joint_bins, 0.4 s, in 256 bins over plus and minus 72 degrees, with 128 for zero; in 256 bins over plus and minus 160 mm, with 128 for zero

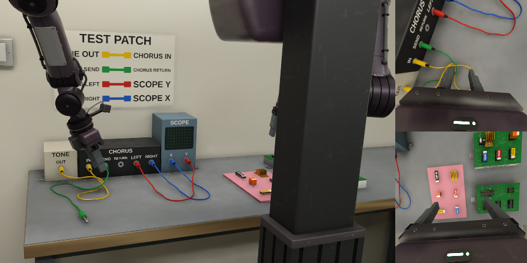R joints -23 -9 14 123 -19 -85 2, 371 -258 182, 24 0 -97, 0 -100 0, 110. L joints 60 59 -103 77 -36 12 33, 459 322 86, 11 -37 -92, -96 -27 -1, 36. Torso joints 930. Base. Camera -706 473 440, 91 -36 -21, -36 -93 4

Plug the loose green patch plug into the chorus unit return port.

128 128 128 128 128 128 128 255 143 123 107 122 116 144 77 84 128 128 128 128
